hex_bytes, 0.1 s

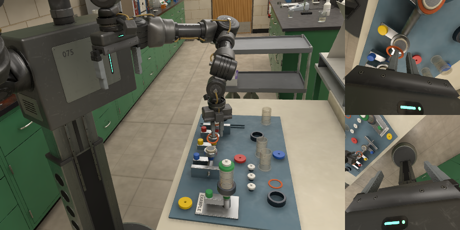R -154 242 701, 0 100 0, -62 0 -78, 110. L 129 621 992, 0 100 0, 99 0 11, 21. Camera 738, -4 46 89, 100 9 0

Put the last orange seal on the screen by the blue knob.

80080080080080080000080E804801800800800CFA
